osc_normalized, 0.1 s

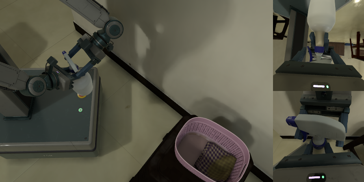R 232 3 533, 58 63 -51, 76 -65 6, 33. L 224 -6 581, -74 -50 -44, 56 -83 0, 84. Camera 453 -541 1326, 1 49 -87, 100 -2 0

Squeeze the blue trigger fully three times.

[0.000, 0.000, 0.000, 0.000, 0.000, 0.000, 0.55, 0.000, 0.000, 0.000, 0.000, 0.000, 0.000, 0.08]
